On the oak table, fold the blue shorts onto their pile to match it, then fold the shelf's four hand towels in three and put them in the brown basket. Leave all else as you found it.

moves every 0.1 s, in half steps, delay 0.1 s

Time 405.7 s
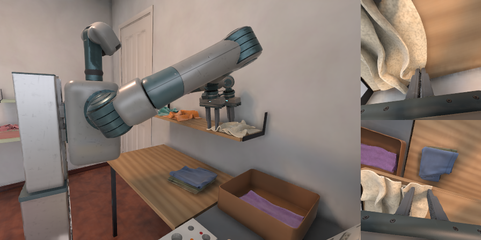C511 R549555484515597517425500566036e544470390 L584555516522597514446500584004e486504521

hold
R498504500500500500497
R498506500
hold
hold
R498506500498500500497
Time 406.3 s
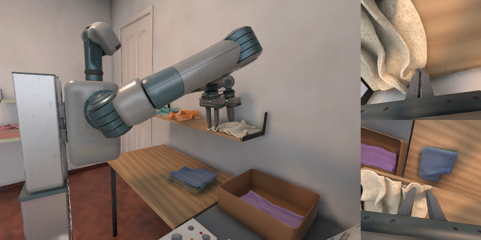C511 R549555484515597517425500566031e544470390 L584555516522597514446500584004e486504521

hold
R498506500498500500497
hold
hold
hold
R498506500500500500497
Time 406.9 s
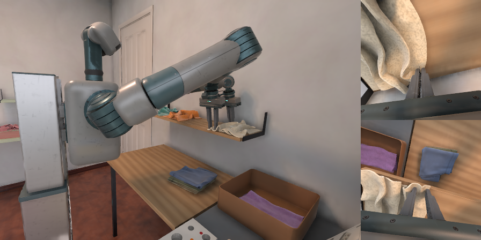C511 R549555484515597516425501566025e544470391 L584555516522597514446500584004e486504521

hold
R498506500500500500497
hold
R498504498500500500497
hold
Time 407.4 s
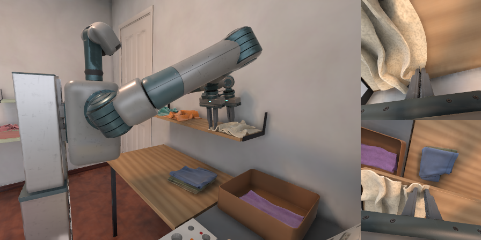C511 R549555484515597517425501566020e544470390 L584555516522597514446500584004e486504521

R498506500500500500497
hold
R498506500500500500497
hold
R498506500500500500497
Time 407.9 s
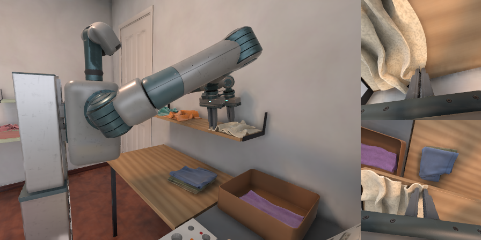C511 R549555484515597517425500566012e544470390 L584555516522597514446500584004e486504521

hold
R498504500498500500497
hold
R498506500
hold
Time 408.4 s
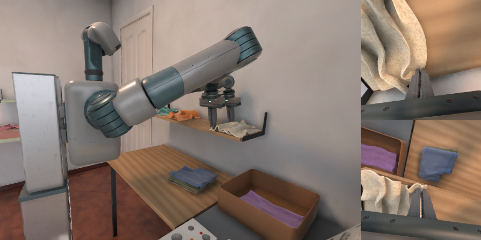C511 R549555484515597517425501566005e544470390 L584555516522597514446500584004e486504521

hold
R498506500500500500506
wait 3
R498504500
hold
hold
R500472496502502500504 L498474498
R499438492506504498500 L500440494
R497408488508502495500 L497410492502498500500
R493396482508498493500e479460463 L489396491504494496500
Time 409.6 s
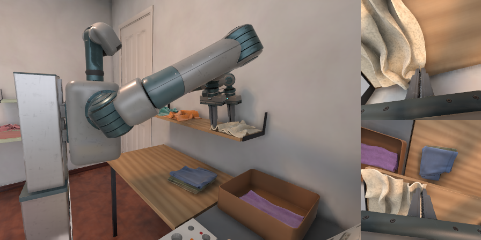C511 R550550484516597518426500567005e544468389 L585550516521597514446500584004e486502519

R486396479507492491500e479460461 L478396496506488494500
R484398479507488491500e479462457 L468400500505484492500
R478402478507486491500e479466455 L456402503505482492500
R476406474505486490500 L446408504505480492500
R472414474507484489500 L440414500505480492500
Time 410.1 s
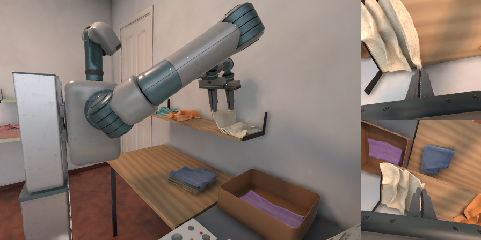C511 R547529479520595525421501562005e539459379 L580529515525595520438500578004e483491518

R468420472507482487500 L436420501505478490500e461452539
R464428473505480488500 L432426499503476488500
R462432473505478486500 L426432497503474488500
R458436473505476486500 L417436496501472488500
R454440473505474484500e481484455 L410440497501472488500e445454542
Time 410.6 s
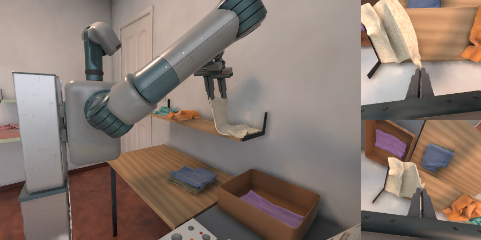C511 R541513473525591532414506551005e534454368 L566513515529592528426503567004e474480528

R452446471505474484500e481486455 L405446495501470486500e437444541
R450452472505474484500e483490455 L401452493503470486500e430434535
R448460472505474486500e487496457 L399460491501472488500e428434529
R450468474503474486500 L401468491499472488500e426432524
R450476474501474486500 L401476489497472488500e425438520
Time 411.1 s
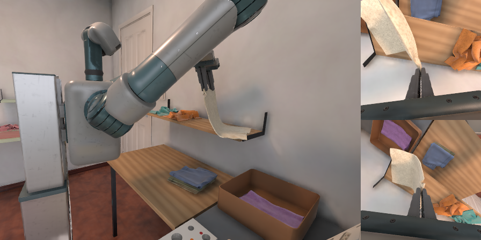C511 R531502467529586541407515534005e530451358 L547502514532588536414511551004e460468537

R450480476501472484500 L401482487497472488500e431450519
R448484476499472484500 L401484485495472486500e437464523
R448484476499472484500 L399486485495472486500e435458517
R448486478499472486500 L399488483495472486500e428450509
R448488478499472486500 L396490482495472486500e430454505
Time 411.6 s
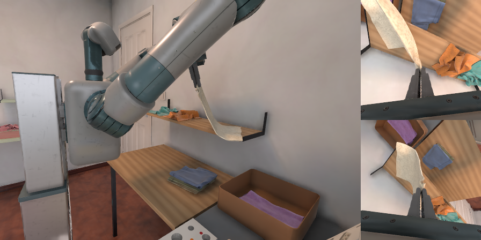C511 R521499462530583547405526515004e527450351 L527499511534585541408521532004e445457542

R448492478497472484500 L394492480495472486500e434464507
R450494480497474484500 L400494479495474488500e444472506
R465496487499482490500 L429496487495482492500
R479496493500490494500 L461498493
R494498496
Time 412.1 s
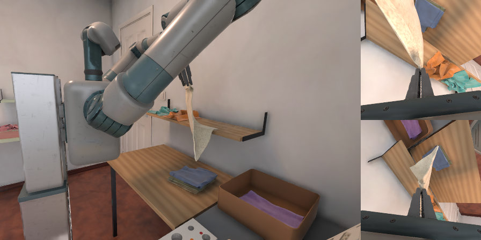C511 R511497458529580552406535499004e525449347 L507497508535583544406531516004e431448543

hold
L498500500500498500500
R496498498
hold
hold
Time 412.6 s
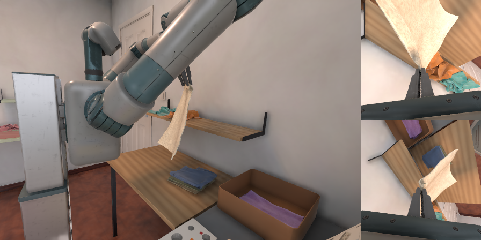C511 R511497458529580552406535498004e525450346 L507498508534583544406531514004e430448543

L498498500
hold
L500496500
L500496498
hold
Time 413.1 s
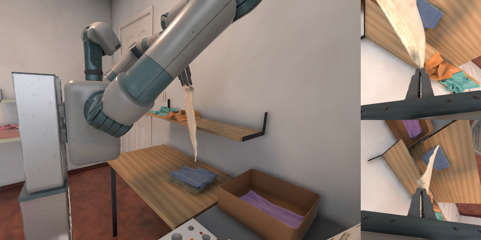C511 R511497458529580552407535498004e525449346 L507497508534583544406531514004e430448543

hold
hold
hold
hold
hold
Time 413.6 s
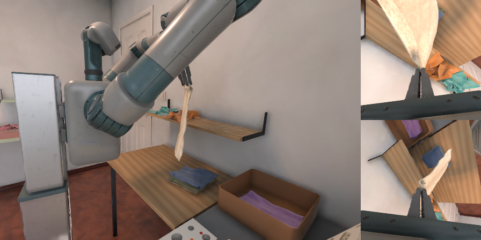C511 R511497458529580552407535498004e525449346 L507497507534583544406531514004e431448543

hold
hold
hold
hold
hold
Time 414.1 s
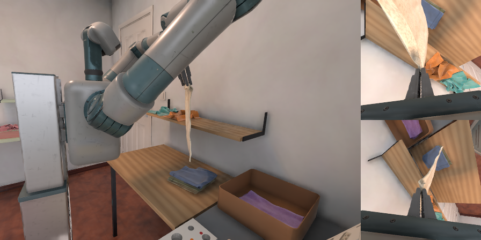C511 R511497458529580552407535498004e525449346 L507497507534583544406531514004e431448543

hold
hold
hold
hold
hold
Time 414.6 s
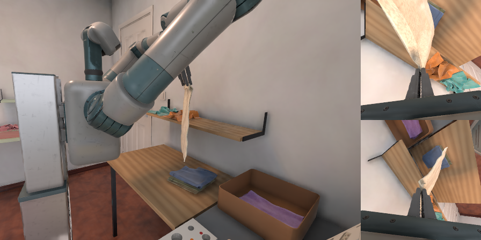C511 R511497458529580552407535498004e525449346 L507497507534583544406531514004e431448543

hold
hold
hold
hold
hold
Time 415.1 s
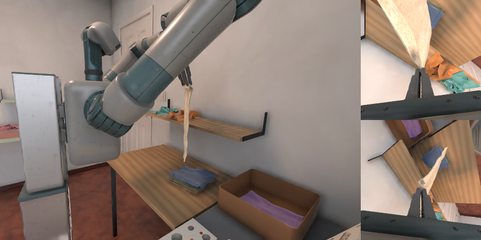C511 R511497458529580552407535498004e525449346 L507497507534583544406531514004e431448543

hold
hold
hold
hold
hold
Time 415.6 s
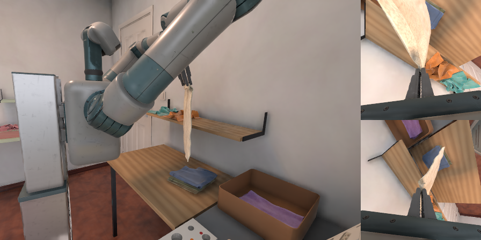C511 R511497458529580552407535498004e525449346 L507497507534583544406531514004e431448543

hold
hold
hold
hold
hold
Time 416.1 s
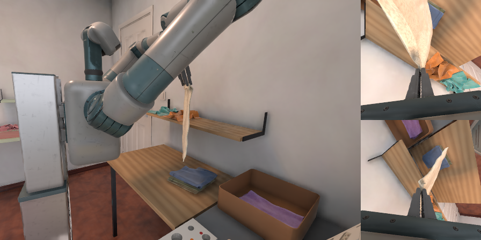C511 R511497458529580552407535498004e525449346 L507497507534583544406531514004e431448543

hold
hold
hold
hold
hold
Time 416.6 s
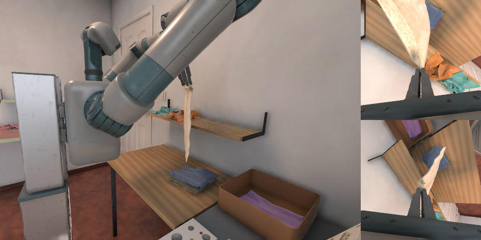C511 R511497458529580552407535498004e525449346 L507497507534583544406531514004e431448543

hold
hold
hold
hold
hold
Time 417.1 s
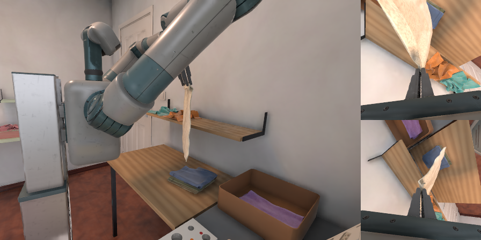C511 R511497458529580552407535498004e525449346 L507497507534583544406531514004e431448543

hold
hold
hold
hold
hold
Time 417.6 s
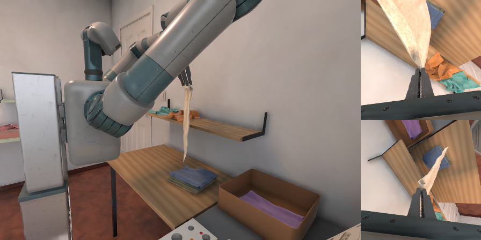C511 R511497458529580552407535498004e525449346 L507497507534583544406531514004e431448543

hold
hold
B494502506
B483506518
B469511531
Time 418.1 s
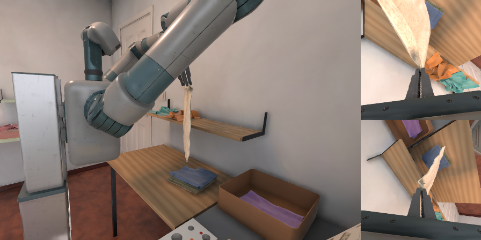C511 R510498459528581552406535497004e525449347 L506498508533583544406530513004e429448543

B457515542
B449517551
B444518556
B441518558
B443518557
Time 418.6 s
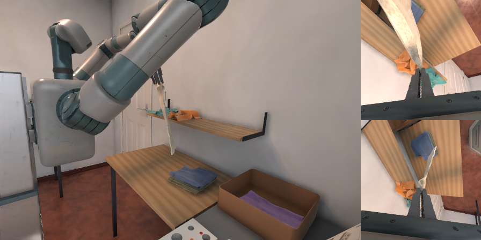C511 R473497470519580556409536480004e511449360 L459497517525583549405531496004e384448538

B449516552
B457514544
B467511533
B480507521
hold
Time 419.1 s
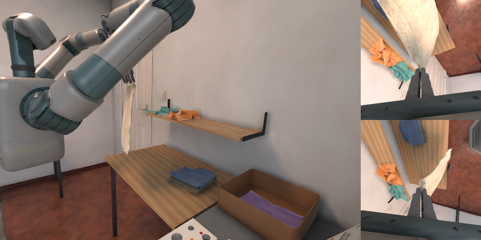C511 R439497473510580559413536466004e494449373 L419497518517583553407531481004e337448525

hold
hold
hold
hold
hold
